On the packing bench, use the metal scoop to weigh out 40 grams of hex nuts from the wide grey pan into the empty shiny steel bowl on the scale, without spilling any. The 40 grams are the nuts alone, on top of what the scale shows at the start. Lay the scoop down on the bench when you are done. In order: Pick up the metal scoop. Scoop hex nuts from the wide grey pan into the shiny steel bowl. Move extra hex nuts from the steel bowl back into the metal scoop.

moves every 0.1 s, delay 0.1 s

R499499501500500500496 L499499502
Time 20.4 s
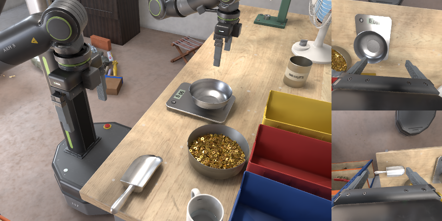C540 R456606370500600500543500590110e388579377 L549620462500600500543500590110e497591508

R502500499501495497500 L503500502500501500500
R506503495502488493489 L509500504500503500500
R509506492503482490500 L514500506500505500500
R511507489504477487483 L517501509500506500500
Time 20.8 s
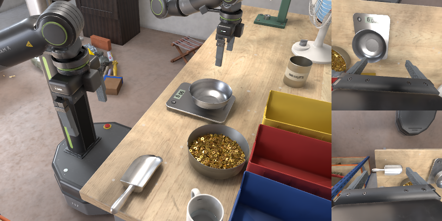C540 R458607368507600503532495595110e386577376 L551621463500600500546500589110e499590509

R513507488505474485500 L517500513499507500500
R513507488505474485494 L515500517499509500500
R512506489504474485500 L512499520500510500500
R512506489504474484493 L511499521500509500500
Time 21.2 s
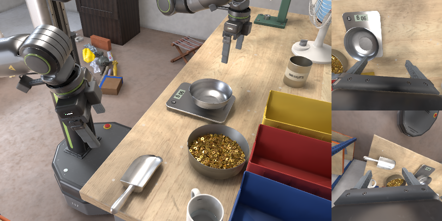C540 R463611363524595517491484598087e382574375 L559621469500600500557500582110e505589513

R512506489504474484500 L512499520500509500500
R512507489504473485494 L512499520500510500500
R511507489504473485500 L510499518500508500500
R511506490505474485493 L508500515500506499500
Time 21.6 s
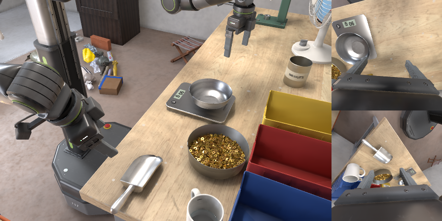C540 R469614357535586537449484585074e386576375 L564621477500600500568500573110e509589519

R510506490504474485500 L505499509500504499500
R509506489504473485497
R507506491503476487500
R506504494502482490500 L499499502
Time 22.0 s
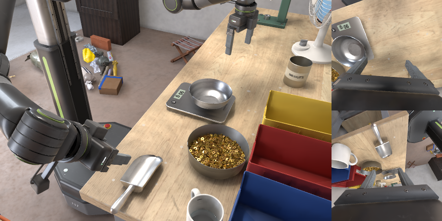C540 R474617351534574558418494556064e403577375 L566621480500600500571499570110e510590522

R503502497501489494500
hold
hold
hold
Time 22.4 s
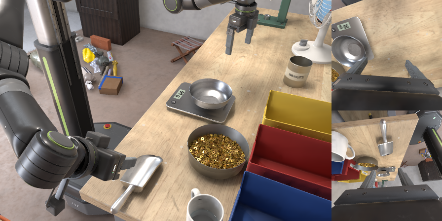C540 R475619350531570564410500544064e414575374 L566621480500600500571499570110e510590522

hold
R499499502500500500500
hold
L499499502
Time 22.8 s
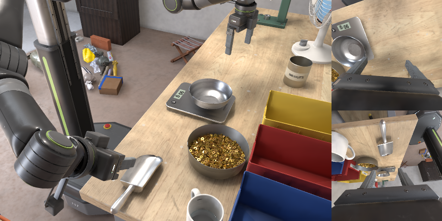C540 R475619350531571564410500544064e414575374 L566621480500600500571499570110e510590522

hold
R499498502
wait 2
R499499502 L500500502
R499504502e506504500 L500504502e503502499
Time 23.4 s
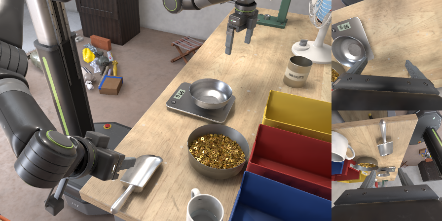C540 R475619350531570564410500544064e414575374 L566621480500600500571499570110e510590522

R499511502e506511500 L499511501e503510499
R500518502e506518500 L499519501e502516499
R500523502e507520501 L499524501e501519499
R500524502e507520501 L499525501e501519499
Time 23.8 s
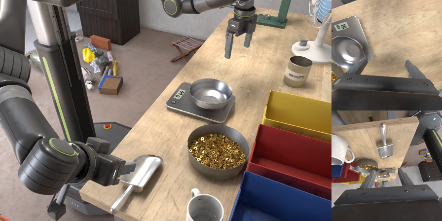C540 R475624350531571564410500545064e414580374 L566626481500600500571500570110e510595522

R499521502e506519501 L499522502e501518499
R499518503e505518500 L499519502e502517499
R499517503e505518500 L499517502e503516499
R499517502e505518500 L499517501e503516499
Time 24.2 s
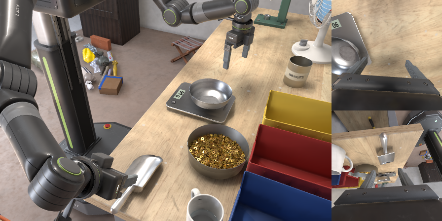C540 R475634350531570564410500545064e414589375 L566637480500600500571500570110e509604522

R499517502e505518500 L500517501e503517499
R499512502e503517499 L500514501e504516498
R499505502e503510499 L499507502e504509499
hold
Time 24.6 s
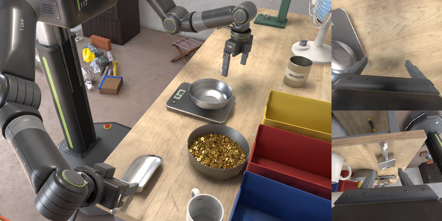C540 R475642350531570564410500544064e414598374 L566644480500600500571499570110e510613522

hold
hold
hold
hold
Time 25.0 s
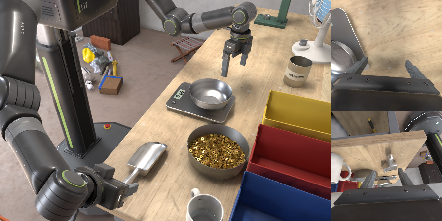C540 R475642350531571564410500544064e414598374 L566644481500600500571500570110e510613522

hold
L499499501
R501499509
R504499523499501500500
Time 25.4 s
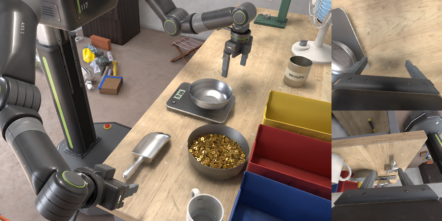C540 R475642350531570564410500544064e414598374 L566645481500600500571499570110e510613522

R507499535499502500500
R507499539500502500500
R507499539501502500500
R508499538501503499500
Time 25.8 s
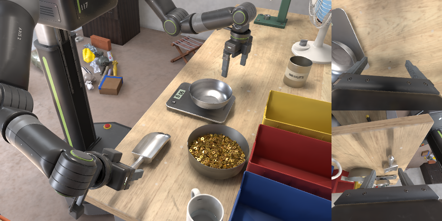C540 R478642363533571562411500546064e405606378 L566644481500600500571499570110e510613522

R506499531
R502499516
R500499505500500500500
hold
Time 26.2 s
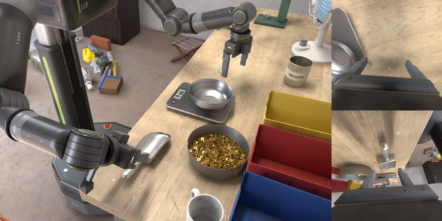C540 R480642375535571562413500549064e400611382 L566645481500600500571499570110e510613522

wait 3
R499498502
hold
hold
R500505503500500500494
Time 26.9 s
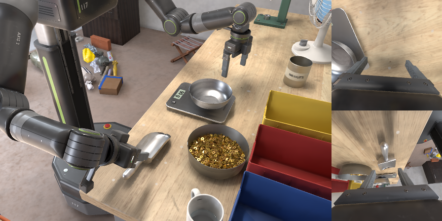C540 R480642375535571562413500549064e400611382 L566645480500600500571499570110e510613522

R502513506500500500486
R503519508
R502522508500500500477
R502521508
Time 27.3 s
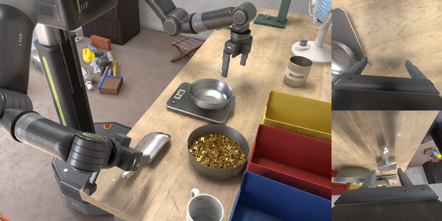C540 R481648377535571562413500549054e401613384 L566645481500600500571499570110e510613522

R502519508499500500495
R502516507
R502513506500500500497
R501508504
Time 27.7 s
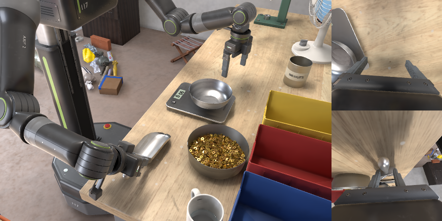C540 R482657380535571562413500549036e403618388 L566645481500600500571499570110e510613522

R501504503
R500502502
hold
hold
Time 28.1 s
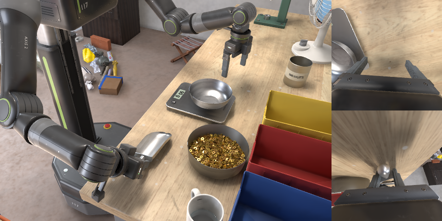C540 R483660380534571562413500549033e404619389 L566645481500600500571499570110e510613522

R499499501500500500467
hold
hold
R500498501
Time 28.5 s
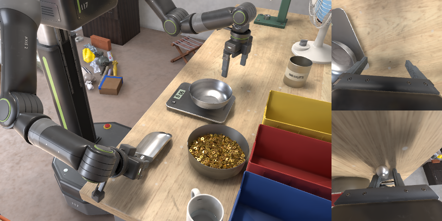C540 R483660380534570562413500549033e404619389 L566645481500600500571499570110e510613522

hold
hold
hold
hold
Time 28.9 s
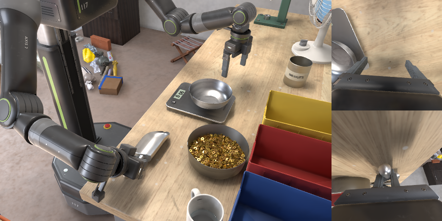C540 R483660380534571562413500549018e404619389 L566645481500600500571499570110e510613522

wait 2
R499497502 L500497501
R499492502e503494500 L500492501e503491499
R500485501e504486500 L499486502e502484500
R500478501e504480500 L499479502e502478499
R499473502e503478499 L499475502e503476499
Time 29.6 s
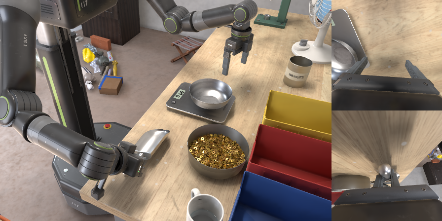C540 R483656380534571562413500549018e404616389 L566641480500600500571500570110e510610522

R499474501e502478499 L499475501e503476499
R499478501e504480500 L499478501e502477499
R500478501e504480500 L499479501e502477499
R500478502e504480500 L499479501e502477499
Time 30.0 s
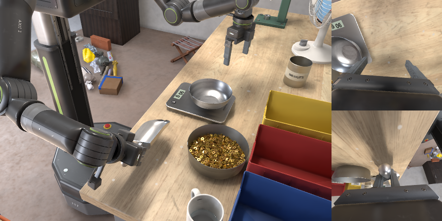C540 R483646380534571562413500549018e403606389 L566631480500600500571499570110e510601522

R499479502e504480500 L499480502e502477499
R499480502e504480501 L499480502e502477499
R499478501e504479500 L499479502e502477499
R500478501e504479500 L499479501e502477499
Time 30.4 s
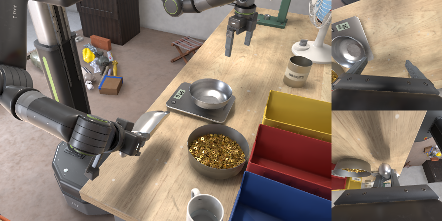C540 R483637381534571562413500549018e403597389 L566622480500600500571500570110e510592522

R500480501e505480500 L499481501e502477499
R500485502e505482502 L499486502e501479500
R499491502e505489502 L499493502e501487500
hold
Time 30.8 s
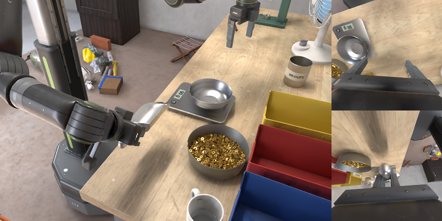C540 R483629380534571562413500549018e404589389 L566614480500600500571500570110e510583522

R499499501
L500498501
hold
hold
